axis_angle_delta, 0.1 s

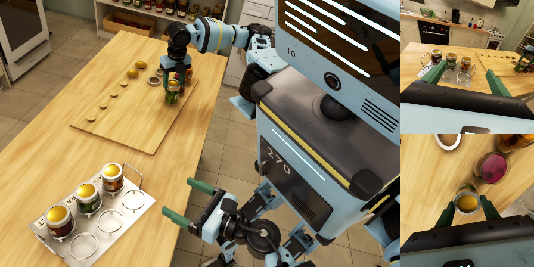R 129 -595 104, 1 1 -100, -100 2 -1, 58. L 406 -82 200, 42 -89 -17, -91 -42 0, 92. Base. Camera 648 208 786, -48 -53 -70, -83 54 16

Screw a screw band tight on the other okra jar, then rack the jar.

right position: 0.0 -0.1 -0.4; rotation: 0.00 0.04 -1.00 27.5; gripper: 4.9
left position: 0.0 0.0 -0.1; rotation: 0.58 0.81 0.10 0.1
base: 0.0 0.0 0.0
